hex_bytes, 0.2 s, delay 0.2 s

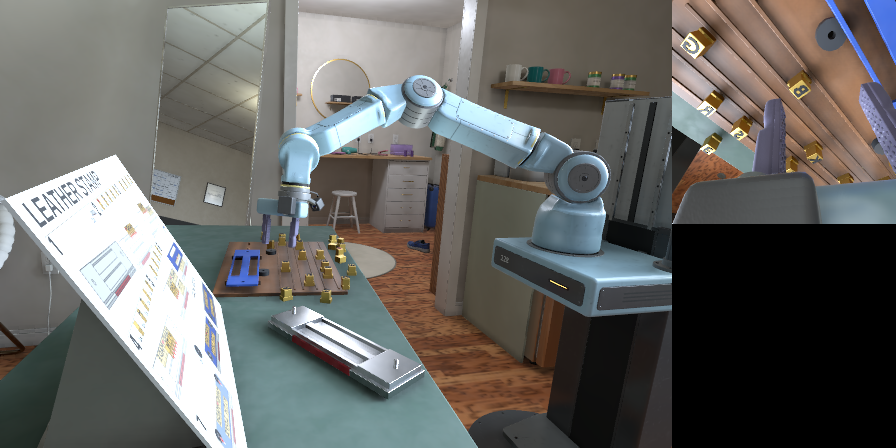R -90 233 876, -6 98 -17, -95 0 33, 52. Base. Camera 312, 1 21 98, 100 -4 0

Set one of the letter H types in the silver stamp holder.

660A487A173687EB2DA8E800800800
